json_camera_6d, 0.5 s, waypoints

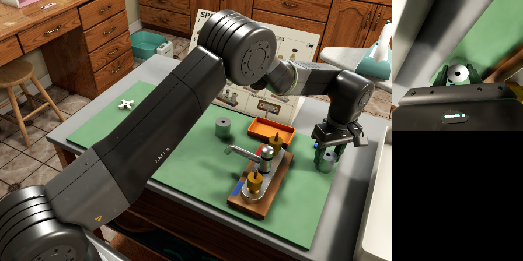R 360 78 920, 0 75 66, -97 17 -20, 45. Base. Camera 715, 0 -75 -66
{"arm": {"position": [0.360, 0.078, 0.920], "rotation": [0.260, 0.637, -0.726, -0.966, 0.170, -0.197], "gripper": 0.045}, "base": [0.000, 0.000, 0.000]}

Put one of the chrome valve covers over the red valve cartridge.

{"arm": {"position": [0.277, -0.014, 0.853], "rotation": [0.671, 0.490, -0.557, -0.741, 0.444, -0.503], "gripper": 0.035}, "base": [0.000, 0.000, 0.000]}
